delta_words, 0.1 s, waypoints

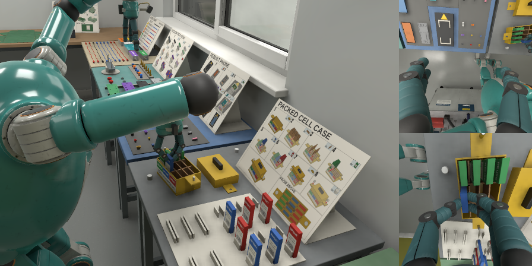R -72 591 952, 1 100 0, 86 -1 51, 6, tips 0 -13 145, 12 9 147, -12 10 146. L -239 291 1266, 0 100 0, 38 -1 -92, 126, tips 0 75 145, 12 -74 147, -12 -74 147. Base. Camera 696, 2 46 89, 100 -5 0

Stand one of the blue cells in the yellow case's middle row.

R down 13 tipaway 0 close 6t500524488i500479489m500481490 L right 0 tipaway 0 B500500500
